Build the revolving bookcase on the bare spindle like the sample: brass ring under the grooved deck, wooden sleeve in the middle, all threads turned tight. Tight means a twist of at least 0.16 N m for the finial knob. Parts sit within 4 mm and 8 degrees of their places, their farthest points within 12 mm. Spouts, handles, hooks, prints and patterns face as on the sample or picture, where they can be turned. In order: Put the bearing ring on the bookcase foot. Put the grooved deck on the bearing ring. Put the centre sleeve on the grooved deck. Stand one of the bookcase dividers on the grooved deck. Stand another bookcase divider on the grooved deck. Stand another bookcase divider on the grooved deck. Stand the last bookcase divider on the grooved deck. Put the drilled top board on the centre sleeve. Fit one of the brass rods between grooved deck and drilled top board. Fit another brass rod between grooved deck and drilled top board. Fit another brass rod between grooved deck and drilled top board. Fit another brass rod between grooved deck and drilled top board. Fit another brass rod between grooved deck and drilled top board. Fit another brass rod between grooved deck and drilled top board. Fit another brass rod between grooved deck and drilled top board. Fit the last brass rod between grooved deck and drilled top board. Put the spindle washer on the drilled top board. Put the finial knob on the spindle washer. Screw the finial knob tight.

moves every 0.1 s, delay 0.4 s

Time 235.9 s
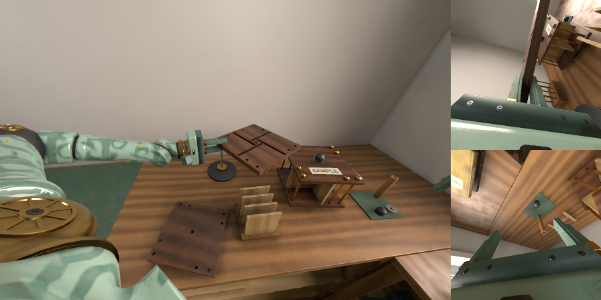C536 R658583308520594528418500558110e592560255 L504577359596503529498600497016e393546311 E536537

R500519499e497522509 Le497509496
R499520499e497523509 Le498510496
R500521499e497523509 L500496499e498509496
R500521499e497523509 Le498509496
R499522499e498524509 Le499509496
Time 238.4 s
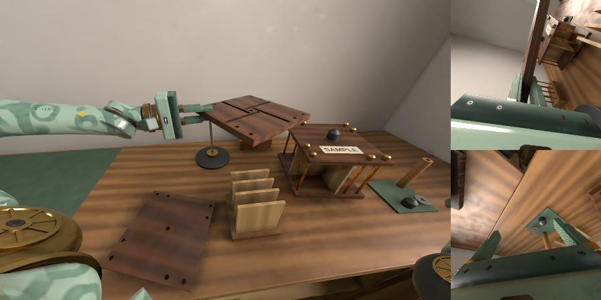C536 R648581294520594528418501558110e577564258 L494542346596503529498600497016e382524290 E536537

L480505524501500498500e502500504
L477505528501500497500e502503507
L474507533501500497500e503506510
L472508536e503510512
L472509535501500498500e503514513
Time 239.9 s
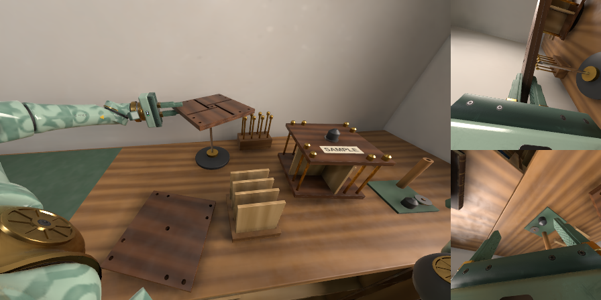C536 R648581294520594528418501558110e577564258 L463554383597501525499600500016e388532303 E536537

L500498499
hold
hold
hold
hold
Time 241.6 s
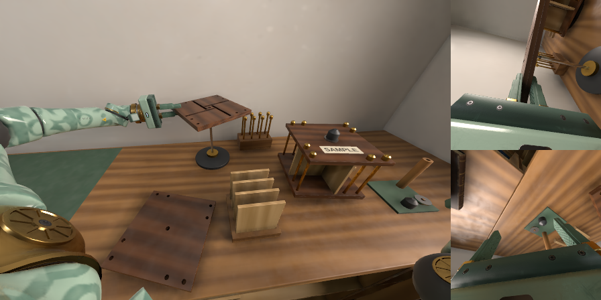C536 R648581294520594528418501558110e577564258 L461557385597500525500600501016e389536304 E536537

L500503499
L500501499
hold
hold
L500497499
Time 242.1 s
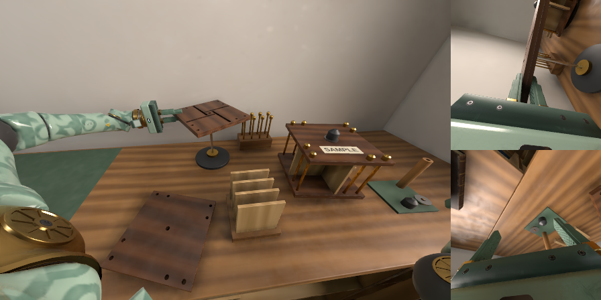C536 R648581294520594528418501558110e577564258 L461562385597500524500600500016e389538305 E536537

hold
L500501499
L500506499500499498500
L500513499
L501519499499500498500
L501526499
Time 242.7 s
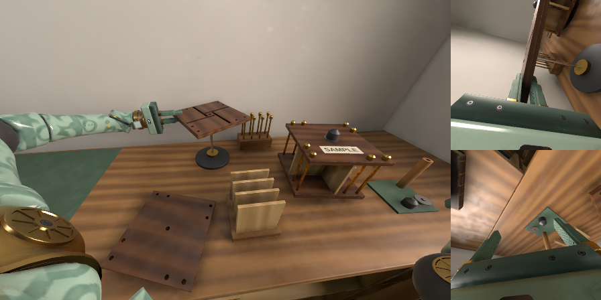C536 R648581294520594528418501558110e577564258 L461563385597500524500600500016e389539306 E536537

L500530499
L500531499
L500530499
L500530499
L500531499
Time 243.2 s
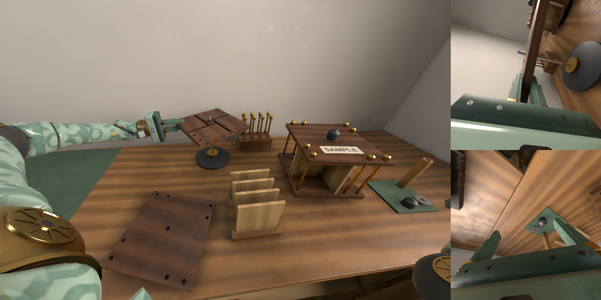C536 R648581294520594528418501558110e577564258 L461573385597500525500600500016e390543307 E536537

L501530500
L501528500
L501522499500500500500
L500516499499500502500
L500510499499500503500
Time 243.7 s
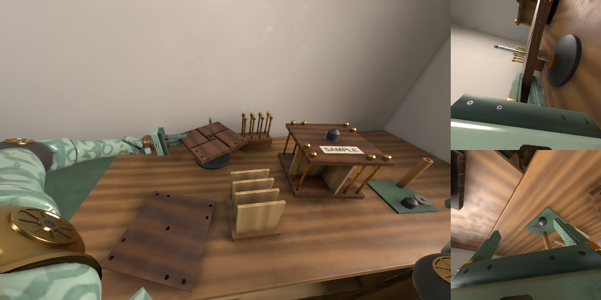C536 R648581294520594528418501558110e577564258 L461591385597500525500600500016e393554309 E536537

L500506499499500503510
L500502499500500502506
hold
hold
L500500499500500499508
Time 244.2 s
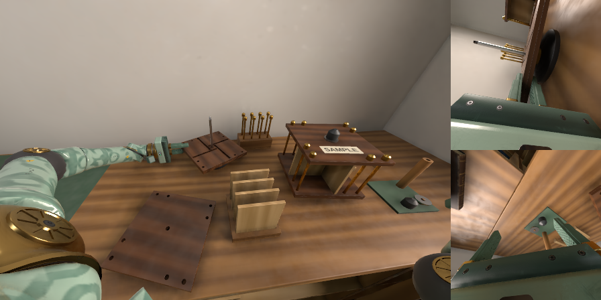C536 R648581294520594528418501558110e577564258 L461601385597506525494600498016e396561310 E536537

hold
hold
hold
L500499500500500500520
hold
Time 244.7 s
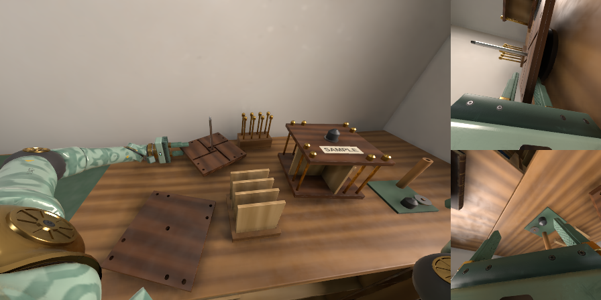C536 R648581294520594528418501558110e577564258 L462602385597507525493600498030e395561310 E536537

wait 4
L499500499
hold
hold
hold
L494500498
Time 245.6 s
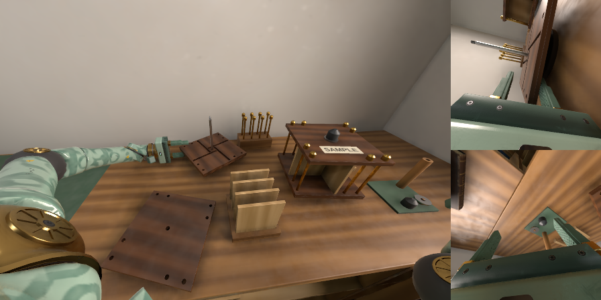C536 R648581294520594528418501558110e577564258 L462602385597507525494600498050e396561310 E536537

L486500496
L477499494
L473498493
L478495494
L485490496
L489476496502501502500
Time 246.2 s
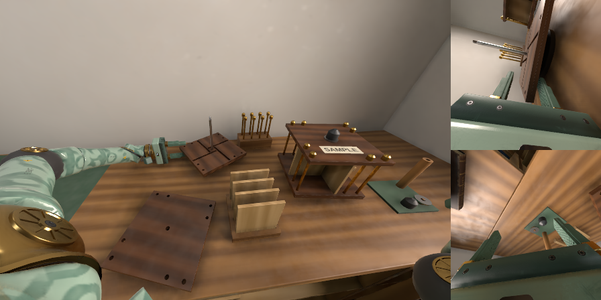C536 R648581294520594528418501558110e577564258 L458602384597507525494600498050e395560310 E536537

L490463496504503504500
L489453495508505507500
L488450495511507510500
L488449495512508511500
L489449494513508512500
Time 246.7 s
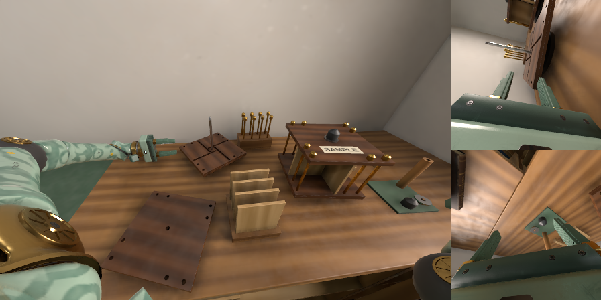C536 R648581294520594528418501558110e577564258 L448595381597508524492600500050e392553308 E536537

L491450494513508512500
L495451494513509512500e500473491
L504459495511508511500
L513468496510507509500
L526482496510506509500
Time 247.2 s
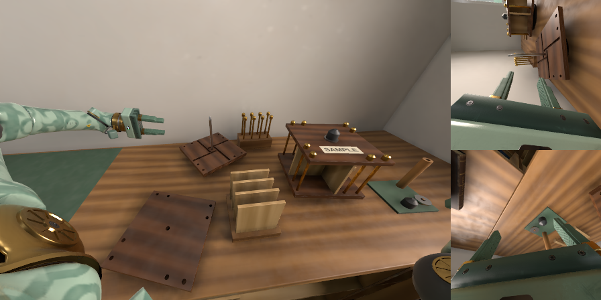C536 R648581294520594528418501558110e577564258 L443572379596521516476595519050e389532304 E536537

L537493497511507510500
L546500497512508511500
L550502497512508511500
L551502497513508512500
L551502497513508512500
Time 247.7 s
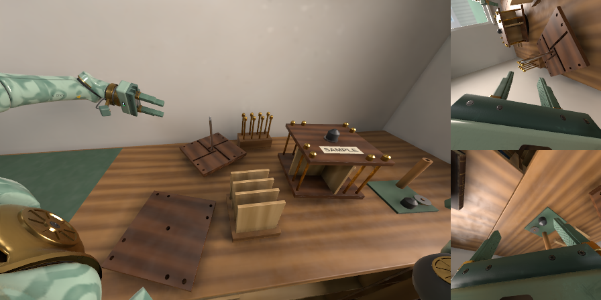C536 R649582294520594528418501558110e577564258 L449554377592539509461581544050e390520301 E536537

L551502498513507512500
L550502498513507512500
L550502498513508512500
L551502498513508512500
L551502498513508512500
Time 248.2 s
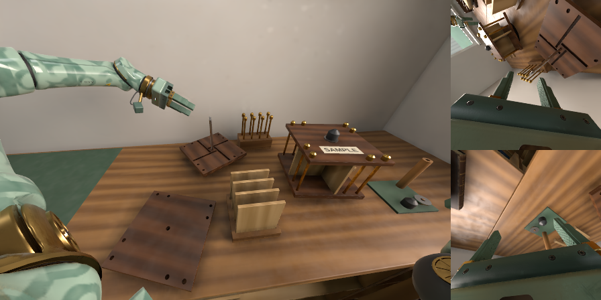C536 R649582294520594528418501558110e577564258 L475555376582556506455560566050e398513307 E536537

L551501498514508512500
L550501498514508512500e547483507
L550501499513508512500e545491508
L550501499512507511500e543497509
L550500499511506510500e542501509
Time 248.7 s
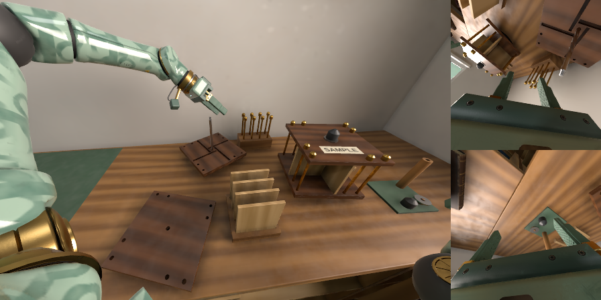C536 R649582294520594528418501558110e577564258 L502556376569572509456531584050e419500314 E536537

L544500499508504507500e532508510
L536500499505503503500e522515513
L524499500502501501500e512515511
L514499500501500500500e506511508
L506499499e502506504
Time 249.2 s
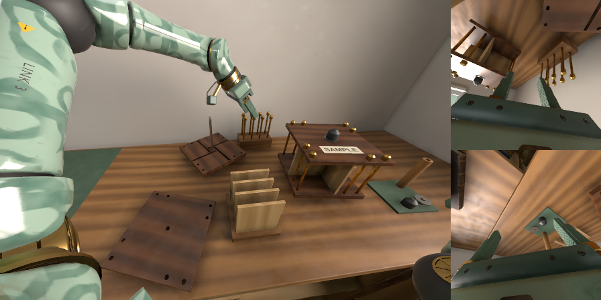C536 R648581294520594528418501558110e577564258 L528556375555582517464504593050e442495318 E536537

hold
hold
hold
hold
B501499500
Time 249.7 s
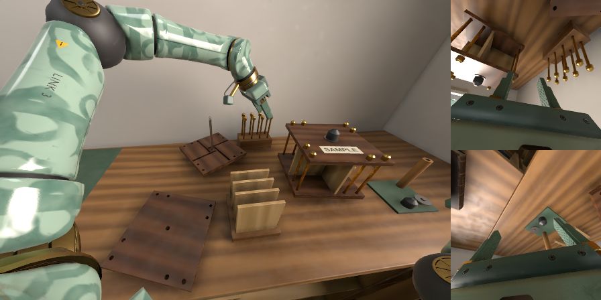C536 R648581294520594528418501558110e577564258 L538556375553582519466500594050e450500323 E536537

B502498499
B504496499
B505494498
B507493498
B509492497
B510490497
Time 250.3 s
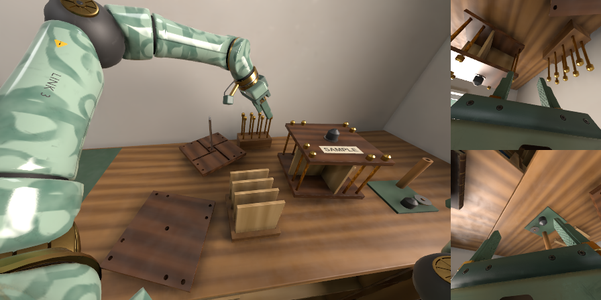C536 R648581294520594528418501558110e577564258 L538556375554582519466500594050e449500323 E536537

B511488496
B512487496
B514486495
L500499500 B515484495
B516483495
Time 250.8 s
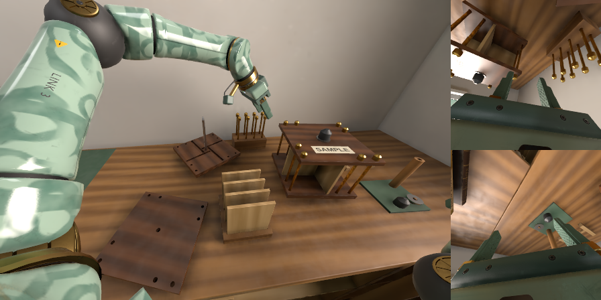C536 R648581294520594528418501558110e577564258 L538556375554582519466500594050e449500323 E536537

B517483495
B517482494
B518481494
B518481494
B519481494
